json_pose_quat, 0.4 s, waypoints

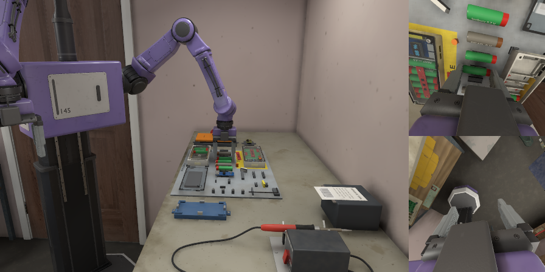R 415 -280 229, 0 0 -100, 0 -100 0, 94. L 393 459 33, 0 0 -100, -77 -64 0, 64. Base. Camera 1125 -410 439, -67 69 -27, 72 70 -1
{"right": {"position": [0.415, -0.280, 0.229], "rotation": [0.000, 1.000, 0.000, 0.000], "gripper": 0.094}, "left": {"position": [0.393, 0.459, 0.033], "rotation": [0.000, 0.905, -0.426, -0.001], "gripper": 0.064}, "base": [0.000, 0.000, 0.000]}

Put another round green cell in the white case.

{"left": {"position": [0.367, 0.452, 0.071], "gripper": 0.058}}
